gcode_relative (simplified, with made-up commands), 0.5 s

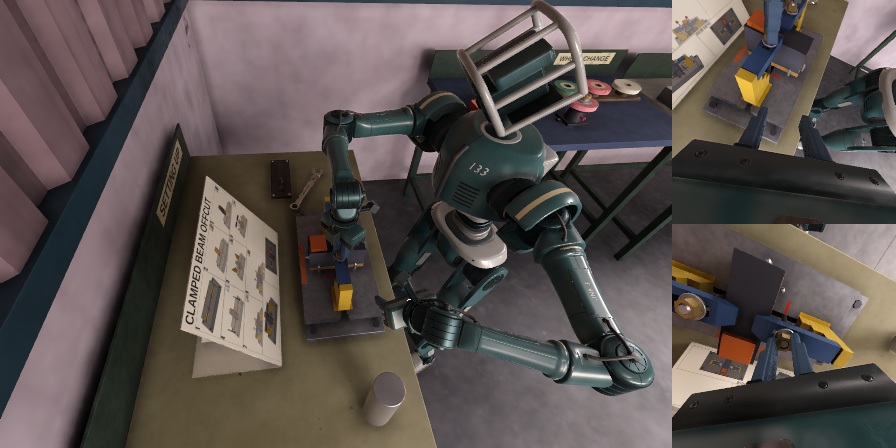R 458 30 166, 0 1 -100, -35 94 1, 19. L 408 206 185, -1 -72 -69, -100 1 0, 44. Base. Camera 712 516 896, -29 -60 -75, -92 38 5

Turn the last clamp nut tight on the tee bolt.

T1 G91 G1 X0.2 Y-0.5 Z-0.2 A0.0 B0.1 C-55.6 S0.3
